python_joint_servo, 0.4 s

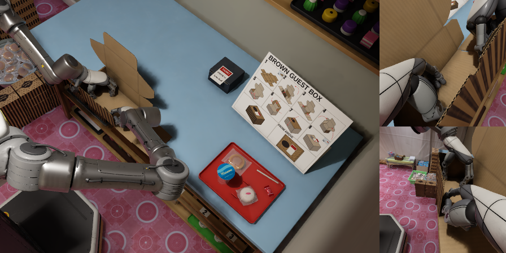R joints 54 53 -82 112 89 -35 -3, 479 -92 815, -37 13 -92, 38 92 -3, 0, tips 27 86 101, 31 119 131, 6 43 71, -11 41 64. L joints 61 49 -102 116 10 -49 91, 541 77 818, -1 -5 -100, -89 46 -2, 54, tips 13 -16 134, 25 -86 135, 6 -86 135, -11 -86 131. Torso joints 771. Base. Camera 14 -765 2213, 42 29 -86, 67 -73 8
right.servo_j([0.944, 0.933, -1.432, 1.950, 1.559, -0.612, -0.048])
right.gripper.move(0.000)
right.move_thumb(0.027, 0.086, 0.101)
right.move_index(0.031, 0.119, 0.131)
right.move_middle(0.006, 0.043, 0.071)
right.move_ring(-0.011, 0.041, 0.064)
left.servo_j([1.063, 0.856, -1.781, 2.024, 0.173, -0.853, 1.592])
left.gripper.move(0.054)
left.move_thumb(0.013, -0.016, 0.134)
left.move_index(0.025, -0.086, 0.135)
left.move_middle(0.006, -0.086, 0.135)
left.move_ring(-0.011, -0.086, 0.131)
torso.move(0.771)
base.move(0.000, 0.000, 0.000)

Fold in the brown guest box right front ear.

right.servo_j([0.852, 0.976, -1.426, 2.048, 1.131, -0.548, 0.308])
right.move_thumb(0.027, 0.086, 0.103)
right.move_index(0.031, 0.118, 0.131)
right.move_middle(0.006, 0.043, 0.069)
left.servo_j([1.047, 0.852, -1.779, 2.010, 0.153, -0.844, 1.596])
left.gripper.move(0.055)
left.move_thumb(0.013, -0.016, 0.135)
left.move_middle(0.006, -0.089, 0.135)
